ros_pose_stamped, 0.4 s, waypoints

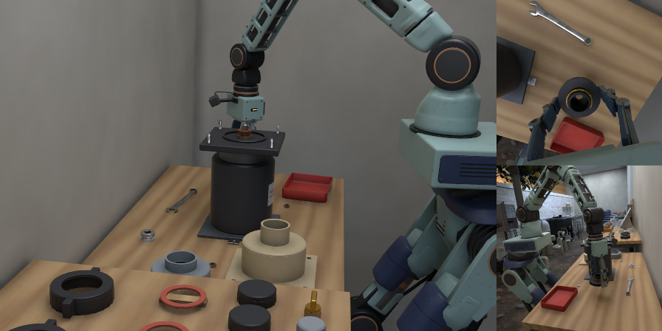R 454 -292 88, 0 0 -100, 45 -89 0, 87. Camera 507 1360 571, -4 -96 -28, -100 3 4
pose: {position: {x: 0.4536, y: -0.2924, z: 0.0878}, orientation: {x: 0.972, y: 0.233, z: 0.000, w: 0.001}}
gripper: {position: 0.0865}

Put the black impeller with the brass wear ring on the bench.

pose: {position: {x: 0.4542, y: -0.2955, z: 0.0313}, orientation: {x: 0.992, y: 0.126, z: 0.000, w: 0.002}}
gripper: {position: 0.0770}
